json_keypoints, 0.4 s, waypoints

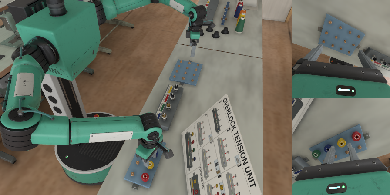R 634 -344 69, 0 -1 -100, -24 -97 1, 39. L 627 345 169, 0 0 -100, 27 -96 0, 110. Base. Camera 799 -753 848, -28 66 -70, 93 37 -2
{"right": {"points": [633.5, -342.5, 189.4, 640.7, -315.4, 69.1, 626.6, -372.5, 69.8]}, "left": {"points": [627.4, 345.6, 289.0, 644.8, 283.0, 169.1, 609.1, 407.7, 168.9]}, "base": [0.0, 0.0, 0.000]}

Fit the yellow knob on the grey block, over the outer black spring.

{"right": {"points": [634.3, -344.8, 147.0, 641.5, -317.7, 26.7, 627.4, -374.8, 27.3]}, "left": {"points": [627.5, 345.7, 288.9, 644.9, 283.0, 169.0, 609.2, 407.7, 168.8]}}
